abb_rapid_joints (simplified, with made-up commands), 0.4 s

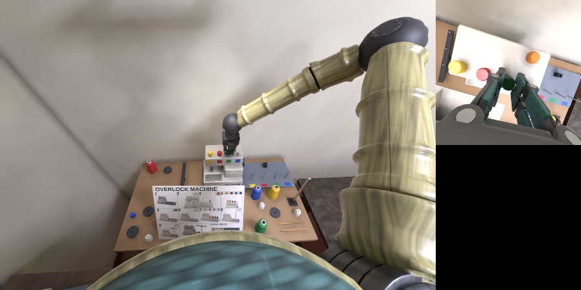R joints 120 36 34 116 83 46 -95, 699 -212 264, 21 -4 -98, -17 -99 0, 23. Torso joints 832. Base. Head -13 46. Camera 129 -19 922, 68 -16 -72, -22 -97 0
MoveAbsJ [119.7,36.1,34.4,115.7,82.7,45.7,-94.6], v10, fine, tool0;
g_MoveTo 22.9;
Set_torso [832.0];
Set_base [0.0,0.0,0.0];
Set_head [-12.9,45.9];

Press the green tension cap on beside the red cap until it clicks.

MoveAbsJ [118.1,35.7,34.0,115.2,81.0,44.7,-93.3], v40, fine, tool0;
g_MoveTo 11.5;
